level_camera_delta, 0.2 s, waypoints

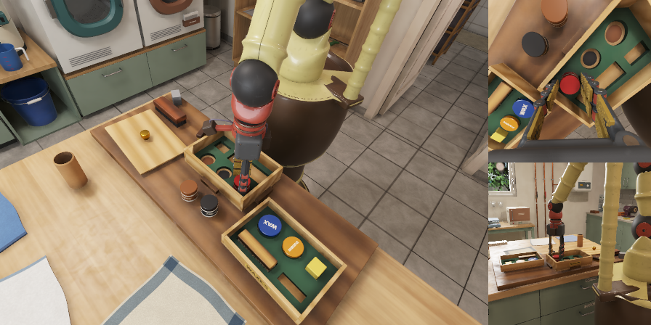R 37 549 420, -1 100 0, -1 0 100, 46. Camera 1505, 6 76 65, 100 -8 0

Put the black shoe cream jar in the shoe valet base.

R501499501500500500509
